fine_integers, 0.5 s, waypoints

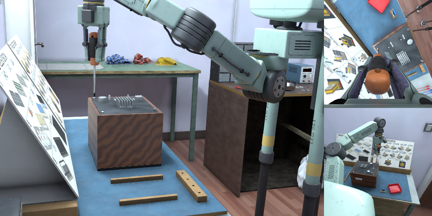R 763 -101 307, 0 0 -100, -84 53 0, 29. Base. Camera 869 1120 441, -25 -94 -24, -97 25 4
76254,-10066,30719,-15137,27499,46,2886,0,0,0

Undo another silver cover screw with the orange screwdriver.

76233,-9969,30619,-27223,15586,108,31,-6,14,-1
